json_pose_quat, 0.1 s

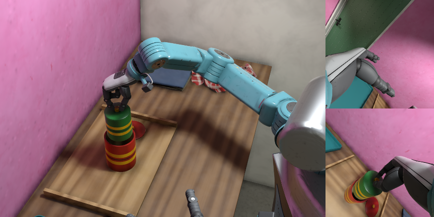R 599 -352 1059, 2 -1 -100, 98 -21 2, 3, tips 15 33 124, 17 58 126, 7 45 63. L 490 180 1281, 43 -90 -5, -90 -43 3, 96, tips 15 12 123, 21 -106 124, 4 -106 125. Base. Camera 517 633 1906, -4 -75 -66, -100 4 1
{"right": {"position": [0.599, -0.352, 1.059], "rotation": [0.009, 0.777, 0.629, 0.007], "gripper": 0.003, "thumb": [0.015, 0.033, 0.124], "index": [0.017, 0.058, 0.126], "middle": [0.007, 0.045, 0.063]}, "left": {"position": [0.490, 0.180, 1.281], "rotation": [0.376, 0.619, -0.378, 0.576], "gripper": 0.096, "thumb": [0.015, 0.012, 0.123], "index": [0.021, -0.106, 0.124], "middle": [0.004, -0.106, 0.125]}, "base": [0.000, 0.000, 0.000]}

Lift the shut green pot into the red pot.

{"right": {"position": [0.599, -0.357, 1.055], "rotation": [0.010, 0.782, 0.623, 0.008], "gripper": 0.000, "thumb": [0.020, 0.062, 0.111], "index": [0.021, 0.030, 0.112]}}
